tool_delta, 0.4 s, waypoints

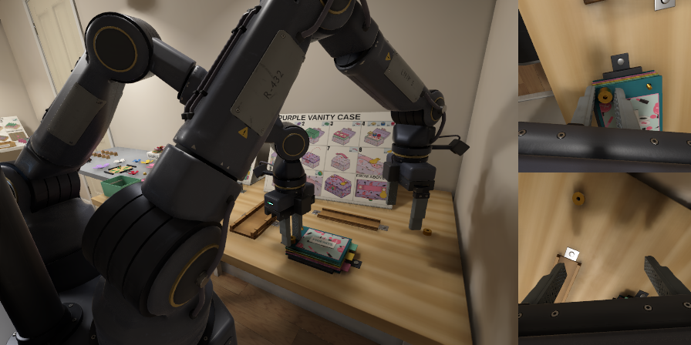R 300 285 484, 0 100 0, -7 0 -100, 100. L 50 328 474, 0 100 0, 77 0 64, 24. Base. Camera 369, -2 33 94, 100 7 0

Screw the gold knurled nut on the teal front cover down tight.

R500500500 L500500499501500400500 B500500500
